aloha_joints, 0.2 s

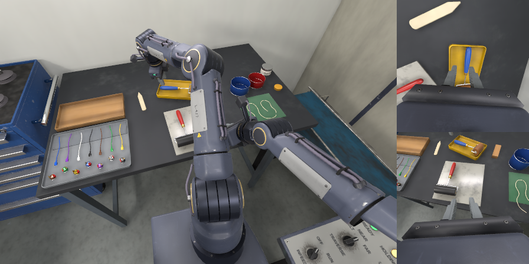R joints -48 72 45 74 -39 31 -15, 159 435 160, -24 66 -71, 94 34 0, 30. L joints 81 42 -49 50 54 71 41, -18 827 103, 12 24 -96, 30 92 26, 29. Torso joints 526. Camera -13 76 671, 13 58 -81, 98 -22 0
[1.416, 0.739, -0.863, 0.877, 0.939, 1.246, 0.712, 0.26, -0.842, 1.257, 0.790, 1.297, -0.677, 0.544, -0.268, 0.27, 0.526]

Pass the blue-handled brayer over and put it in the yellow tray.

[1.347, 0.645, -0.889, 1.006, 0.894, 1.231, 0.682, 0.26, -0.842, 1.258, 0.790, 1.296, -0.677, 0.544, -0.268, 0.27, 0.526]
